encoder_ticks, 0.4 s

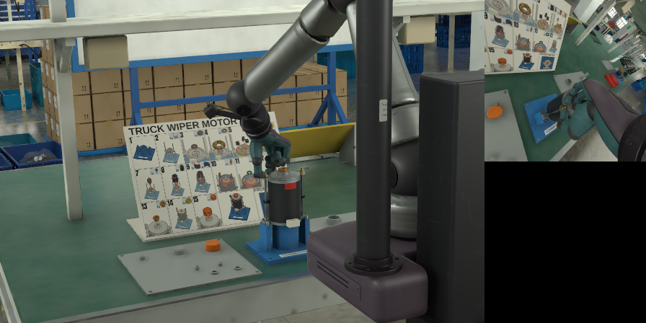R joints -5 30 18 101 -60 54 110, 561 62 178, 1 -2 -100, 63 -77 2, 5, tips 18 33 106, 18 62 108, 7 43 70, -9 40 61, -22 40 56. Torso joints 695. Base. Camera -1074 771 662, 90 -36 -24, -38 -93 -3
1994,2391,2256,3199,1361,2662,3297,5,18,33,106,18,62,108,7,43,70,-9,40,61,-22,40,56,695,0,0,2048

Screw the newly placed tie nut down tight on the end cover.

2188,2322,2328,3314,1303,2263,2848,6,18,32,107,18,62,108,7,43,73,-10,39,64,-21,39,59,695,0,0,2048
